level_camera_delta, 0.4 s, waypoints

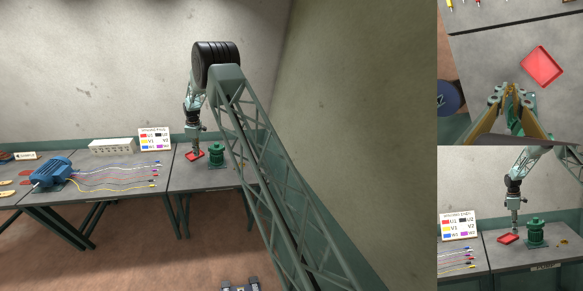R -161 670 839, 1 100 -1, 19 0 98, 15. Camera 803, 0 58 81, 100 0 0

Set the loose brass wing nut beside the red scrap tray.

R490588496501554501486
